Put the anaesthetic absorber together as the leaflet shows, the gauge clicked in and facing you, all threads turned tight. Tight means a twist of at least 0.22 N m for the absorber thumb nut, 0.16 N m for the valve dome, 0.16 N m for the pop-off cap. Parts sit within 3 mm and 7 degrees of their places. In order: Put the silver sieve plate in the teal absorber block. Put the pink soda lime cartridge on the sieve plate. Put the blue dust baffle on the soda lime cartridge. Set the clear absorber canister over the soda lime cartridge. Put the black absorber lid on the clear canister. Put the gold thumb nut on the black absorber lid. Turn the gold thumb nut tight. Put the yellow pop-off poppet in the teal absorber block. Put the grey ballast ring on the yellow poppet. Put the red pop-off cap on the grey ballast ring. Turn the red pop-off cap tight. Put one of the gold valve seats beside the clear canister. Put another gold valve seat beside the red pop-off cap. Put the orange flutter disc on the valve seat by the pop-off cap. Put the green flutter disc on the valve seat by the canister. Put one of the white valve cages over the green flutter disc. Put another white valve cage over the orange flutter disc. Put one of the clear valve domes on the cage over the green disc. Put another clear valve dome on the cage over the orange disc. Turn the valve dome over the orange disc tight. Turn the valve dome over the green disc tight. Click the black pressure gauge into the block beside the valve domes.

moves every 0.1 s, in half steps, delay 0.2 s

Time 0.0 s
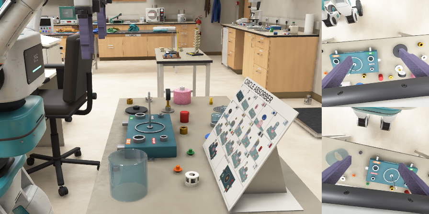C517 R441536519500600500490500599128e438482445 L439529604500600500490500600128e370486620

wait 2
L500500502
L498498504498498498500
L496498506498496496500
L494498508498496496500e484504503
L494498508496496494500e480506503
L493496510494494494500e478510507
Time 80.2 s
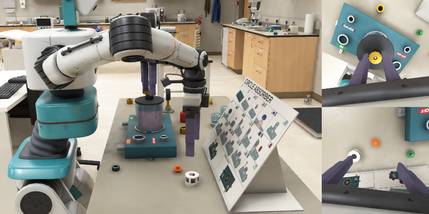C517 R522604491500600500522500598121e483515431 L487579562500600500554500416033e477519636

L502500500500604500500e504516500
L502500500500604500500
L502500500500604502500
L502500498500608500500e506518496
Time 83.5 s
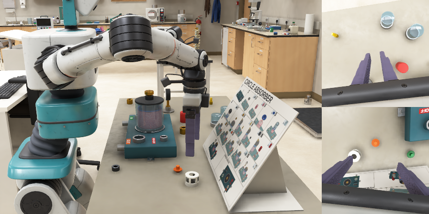C517 R523604491500600500522500598121e483515431 L540593639537593504509500400025e447541667

L569536600505464486500
L569538598505468488500
L567538592505474488500
L560538583505478490500
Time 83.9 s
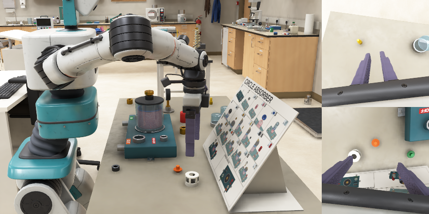C517 R523604491500600500522500598121e483515431 L554601662543589518538500407025e451545665

L547532565504482492500
L530526538504488494500
L517516515502494496500
L510506503
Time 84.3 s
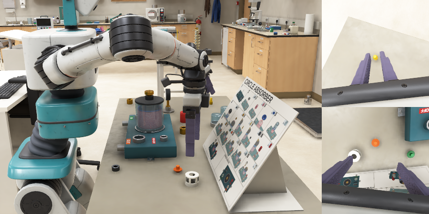C517 R523604491500600500522500598121e483515431 L565609680544586527552500415025e460549659

L504500498
hold
hold
hold
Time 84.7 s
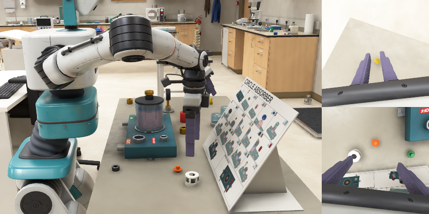C517 R523604491499600500522500598121e483515431 L567611681545585528553500415025e462550657

L500518498
L498534498
L498536498
L500526500500500500481
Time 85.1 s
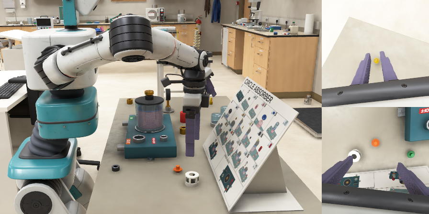C517 R522604491499600500522500598121e483515431 L567613680545585528553500415025e462550657

L500514500
hold
hold
hold
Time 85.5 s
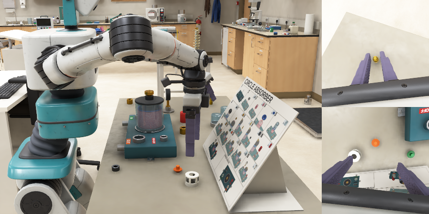C517 R523604491499600500522500598121e483515431 L566618680545585528553500415018e462553656

L500500500
L500498500
L498484494500500500504e496486506
L493470484500502500500
L477466451500504500500
L462468416500506500500
